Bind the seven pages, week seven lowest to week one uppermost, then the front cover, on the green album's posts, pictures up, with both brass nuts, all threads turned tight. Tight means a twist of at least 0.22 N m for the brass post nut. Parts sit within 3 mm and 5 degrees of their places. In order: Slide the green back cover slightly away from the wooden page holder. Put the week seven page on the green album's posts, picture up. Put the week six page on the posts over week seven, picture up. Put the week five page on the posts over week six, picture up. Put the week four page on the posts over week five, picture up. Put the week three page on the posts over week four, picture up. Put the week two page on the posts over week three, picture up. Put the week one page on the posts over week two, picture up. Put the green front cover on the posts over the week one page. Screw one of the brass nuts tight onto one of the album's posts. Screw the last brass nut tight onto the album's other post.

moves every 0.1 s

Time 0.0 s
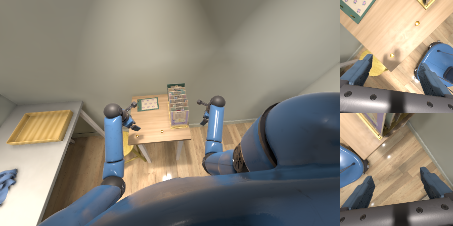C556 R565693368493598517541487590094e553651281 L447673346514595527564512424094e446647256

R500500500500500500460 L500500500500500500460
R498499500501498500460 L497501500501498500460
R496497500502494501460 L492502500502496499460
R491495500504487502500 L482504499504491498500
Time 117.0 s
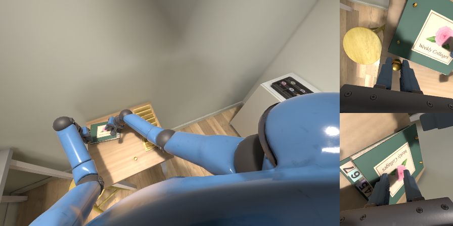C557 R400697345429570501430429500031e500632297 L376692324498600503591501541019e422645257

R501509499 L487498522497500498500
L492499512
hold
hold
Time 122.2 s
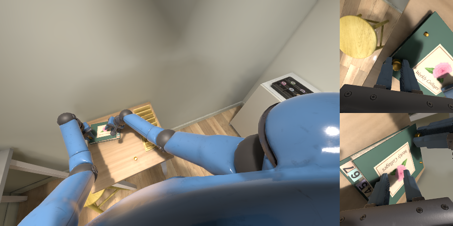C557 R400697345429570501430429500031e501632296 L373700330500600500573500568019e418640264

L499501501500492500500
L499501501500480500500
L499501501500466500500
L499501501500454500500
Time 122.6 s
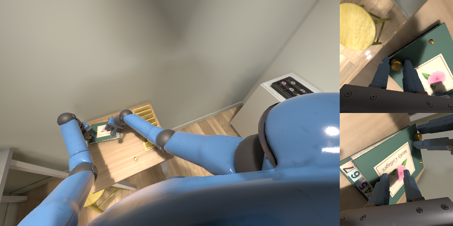C557 R399697345429570501430429500031e500632296 L373700330500600500556500583029e417640264

L499501501500446500500
L499501501500443500500
L499501501500442500500
L499501501500442500500
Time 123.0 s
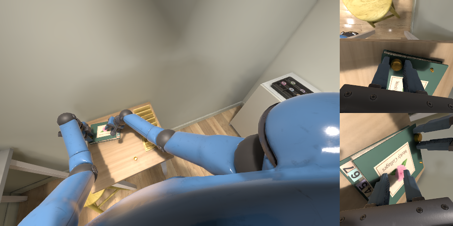C557 R399697345429570501430429500031e500632296 L373700330500600500477500597029e418640264

L499501501500442500500
L499501501500442500500
L499501501500443500500
L499501501500442500500
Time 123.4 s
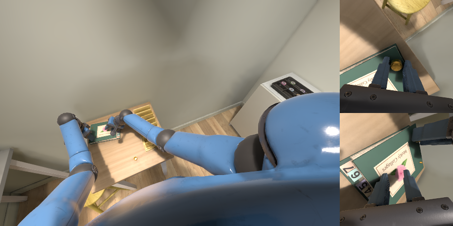C557 R399697345429570501430429500031e500632296 L373700330499600500406499534029e418640264

L499501501500442499500
L499501501500442499500
L499501500500442500500
L500501500500442500500
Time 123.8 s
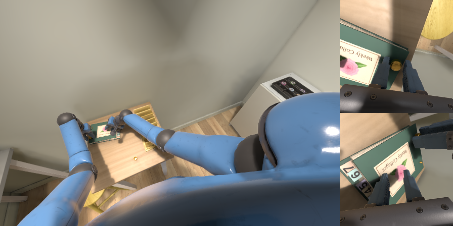C557 R399697345429570501430429500031e500632296 L373700330500600500415500448029e417640264

L500501501500443500500
L499501501500443500500
L499501501500442500500
L499501501500442500500
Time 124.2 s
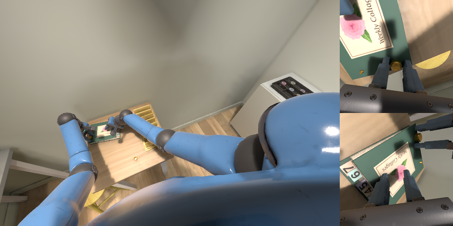C557 R399697345429570501430429500031e500632296 L373700330500600500486500401029e418640264

L499501501500442500500
L499501501501442500500
L499501501501443500500
L499502501500443499500
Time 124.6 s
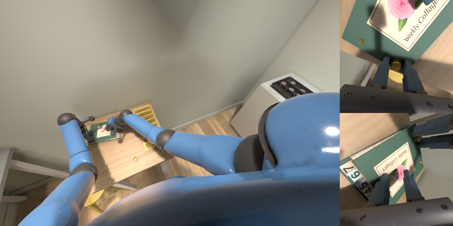C557 R399697345429570501430429500031e500632296 L373700330499600500568501427029e418640264

L499501501500442499500
L499501501500442500500
L499501501500444500500
L499501501500450500500
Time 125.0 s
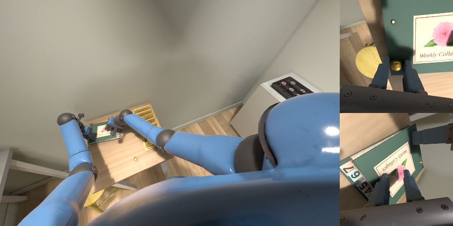C557 R399697345429570501430429500031e500632296 L373700330500600500600500505029e417640264

L499501501500460500500
L500501501500477500500
hold
hold
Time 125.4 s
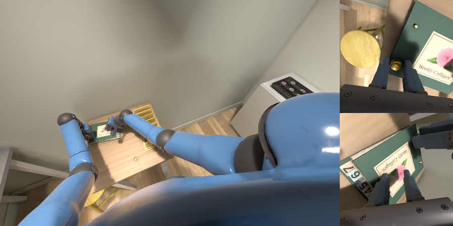C557 R399697345429570501430429500031e500632296 L373700330500600500590500543029e418640264

hold
hold
hold
L499502500
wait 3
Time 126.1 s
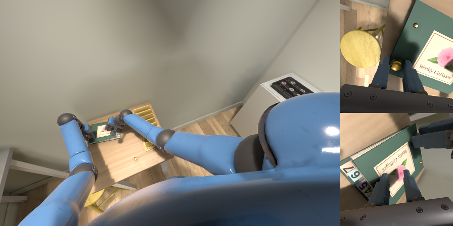C557 R399697345429570501430429500031e500632296 L373700330500600500591500542029e418640264

L499501501500502500470
L499501501500507500500
L499501501500520500500
L499501501499534500500
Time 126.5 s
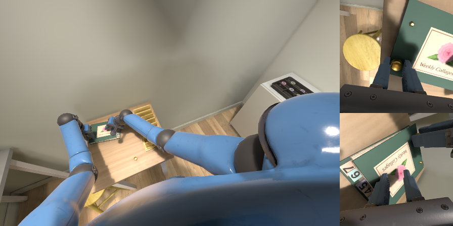C557 R399697345429570501430429500031e500632296 L373700330500600501596500528021e418640264

L499501501499546500500
L499501501500554500500
L500501501500557500500
L500501501499557500500
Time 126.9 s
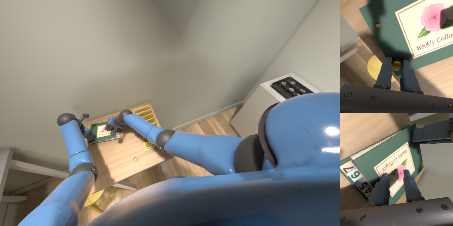C557 R400697345429570501430429500031e500632296 L373700330500600501593500462021e418640264

L500501501499558500500
L500501501500558500500
L500501501500558500500
L500501500499555500500
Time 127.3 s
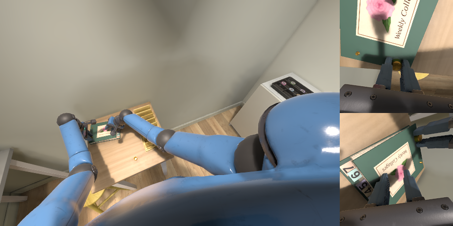C557 R400697345429570501430429500031e501632296 L373700330500600501519500402021e417640264

L501501500500541500500
L501500500500527500500
L501500500500521500500
L501500500500519500500
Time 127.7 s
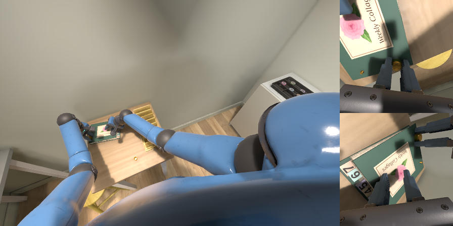C557 R400697345429570501430429500031e501632296 L373700330500600500470501405021e418640264

L500500500500519500500
L500500500500522500500
L500500500500535501500
L500500500500550501500
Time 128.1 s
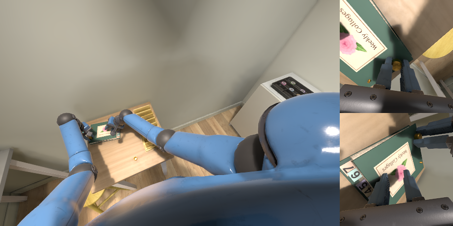C557 R400697345429570501430429500031e501632296 L373700330500600500435500424021e418640264

L500500500500556500500
L500500500499557500500
L500500499499558501500
L500500499500558500500
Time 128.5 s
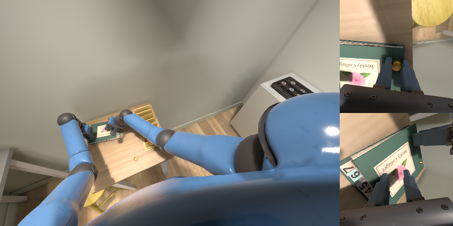C557 R400697345429570501430429500031e500632296 L373700330500600500400500490021e418640264

L499500500500558500500
L499500500500558501500
L499500500500558501500
L499500500500558501500
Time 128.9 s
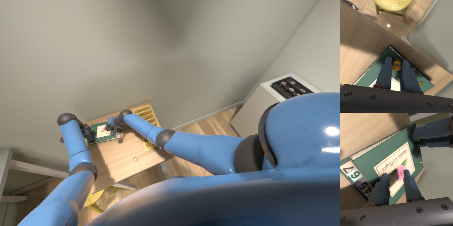C557 R399697345429570501430429500031e500632296 L373700330500600500438500579021e417640264

L498500500500557501500
L498500500500557501500
L498500501500558501500
L498500501500557500500
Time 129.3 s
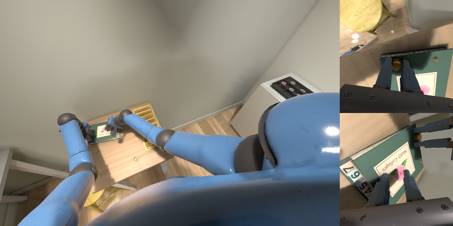C557 R399697345429570501430429500030e500632296 L373700330500600500511500599021e417640264

L498500501500550500500
L498500501501540501500
L498500501501523500500
L498500501500508500500
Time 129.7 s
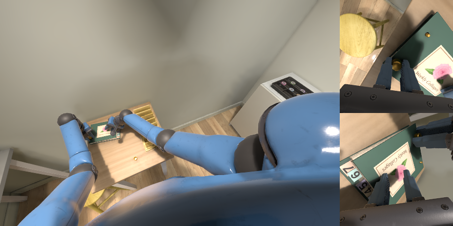C557 R399697345429570501430429500030e500632296 L373700330500600500572500569021e418640264

hold
hold
L499500502500497500510
L499500502500492500509
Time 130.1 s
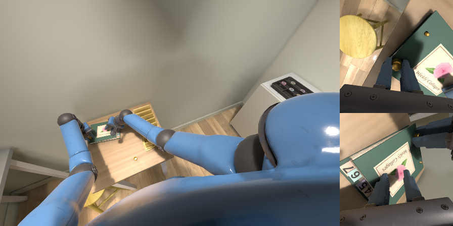C557 R399697345429570501430429500031e500632297 L373700330500600500573500568021e418640264

L499500502501479500500
L498500501501465500500
L499500501500453500500
L500501501500446500500
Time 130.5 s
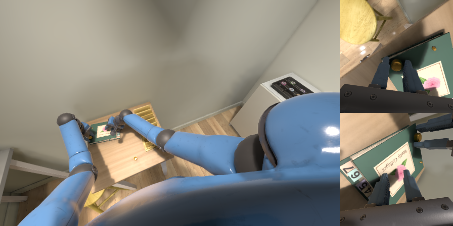C557 R399697345429570501430429500031e500632296 L373700330500600500531500595030e418640264

L500501501500444500500
L499502501500442500500
L499501501500442499500
L499501501500442499500
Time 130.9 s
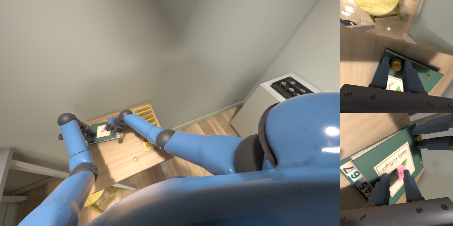C557 R399697345429570501430429500030e500632297 L373700330500600500446500584030e418640264

L499501501500443500500
L500501501500443500500
L500501500500442500500
L499501500500442500500
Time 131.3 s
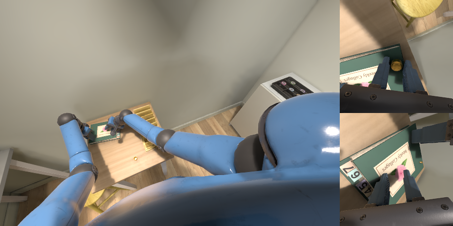C557 R399697345429570501430429500030e500632297 L373700330499600500401499512030e418640264

L499501501500442499500
L499501501500442499500
L499501501500443500500
L499501501500443500500
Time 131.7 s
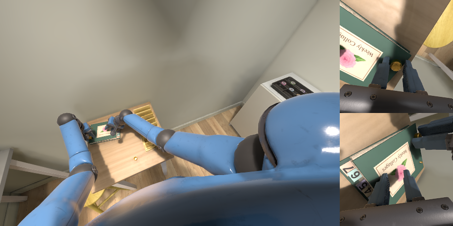C557 R399697345429570501430429500031e500632296 L373700330500600500428500431030e418640264

L499501501500442500500
L499501501500442500500
L500501501500442500500
L500501501500442500500
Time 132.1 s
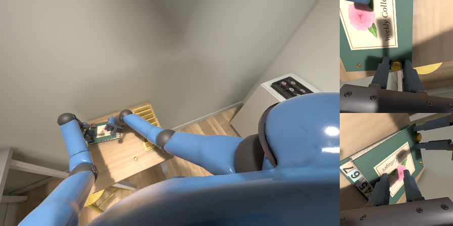C557 R399697345429570501430429500031e500632297 L373700330500600500509500400030e418640264

L499501501500443500500
L499501501501443500500
L499501501501442500500
L499501500500442499500
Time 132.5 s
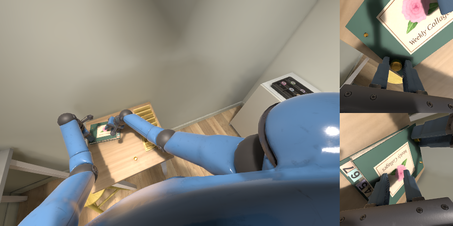C557 R399697345429570501430429500030e500632296 L373700330499600500582501443030e418640264

L499500501500442499500
L499501501500444500500
L500501501500451500500
L500501501500460500500
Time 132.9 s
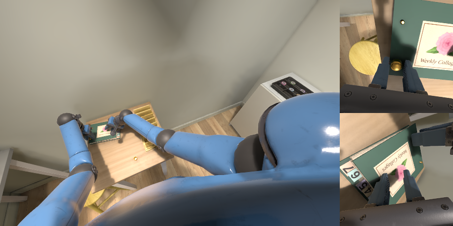C557 R399697345429570501430429500030e500632296 L373700330500600500597500523030e418640264

L499501501500477500500
L499501501500492500500
hold
hold
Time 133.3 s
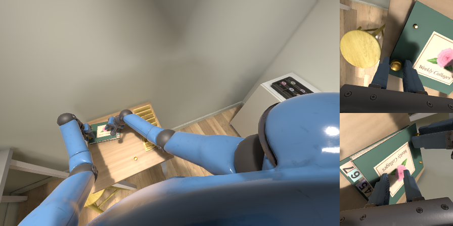C557 R399697345429570501430429500031e500632296 L373700330500600500590500543030e418640264

L499501501500503500470
L499501501500508500500
L499501501499520500500
L499501501499534500500
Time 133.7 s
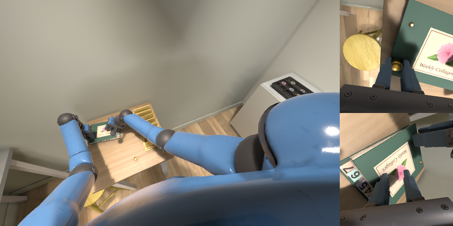C557 R399697345429570501430429500030e500632296 L373700330500600500596500528021e418640264

L499501501500546500500
L499501501500554500500
L499501501500557500500
L500501501500558500500
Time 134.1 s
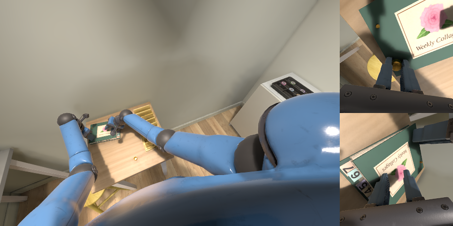C557 R399697345429570501430429500030e500632296 L373700330500600500588500452020e418640264

L500501501499557500500
L500501501500557500500
L499501501500558500500
L499500501499558500500
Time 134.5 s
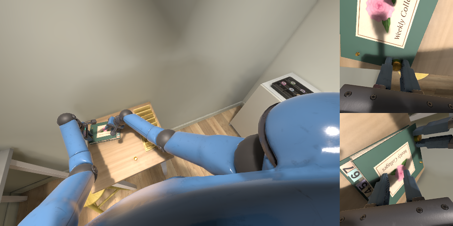C557 R400697345429570501430429500030e501632297 L373700330500600500519500402020e418640264

L499500501500558500500
L499500501500555500500
L500500501500542501500
L500500501500527501500
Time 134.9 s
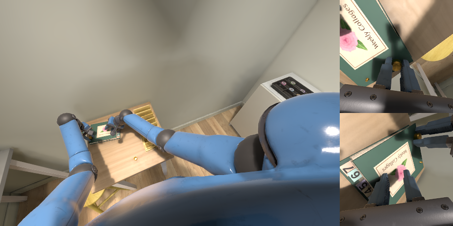C557 R399697345429570501430429500031e500632296 L373700330500600500444500417020e418640264

L500500501500520500500
L499500501500519500500
L499500501499519500500
L499500501500522500500
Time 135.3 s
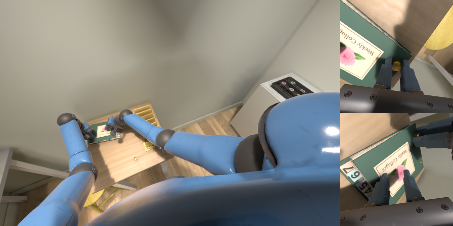C557 R399697345429570501430429500030e500632296 L373700330500600500424500435020e418640264

L500500501500535500500
L500500501499547500500
L500500501500540500500
L499500500500527501500
